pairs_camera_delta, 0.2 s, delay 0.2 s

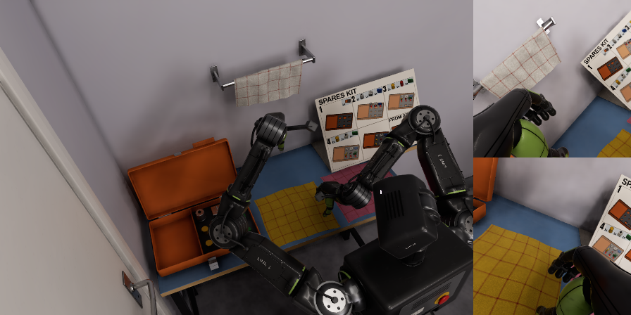R 296 165 1308, -12 68 72, -14 -73 67, 53, tips 15 13 124, 21 79 125, 4 81 125, -12 80 122, -28 80 109. L 135 -59 1170, 17 51 84, 1 86 -52, 52, tips 15 -14 125, 21 -81 126, 4 -82 125, -12 -79 122, -27 -81 109. Base. Camera 1152, -15 -70 -69

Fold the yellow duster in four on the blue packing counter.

R: position x=+2 y=-6 z=+19 rotation rx=-0.3 ry=-1.1 rz=-6.0 grip=-7 thumb thumb_x=+0 thumb_y=+4 thumb_z=+0 index index_x=+0 index_y=-2 index_z=+0 middle middle_x=+0 middle_y=-3 middle_z=+0 ring ring_x=+0 ring_y=-2 ring_z=+0 little little_x=+0 little_y=+0 little_z=+0 | L: position x=-35 y=+69 z=+37 rotation rx=-4.9 ry=-2.4 rz=-3.4 grip=-6 thumb thumb_x=-1 thumb_y=-1 thumb_z=+0 index index_x=+0 index_y=+4 index_z=+0 middle middle_x=+0 middle_y=+4 middle_z=+0 ring ring_x=+0 ring_y=+2 ring_z=+0 little little_x=+0 little_y=+1 little_z=+0 | base forward=+0 left=+0 turn_left=+0.0
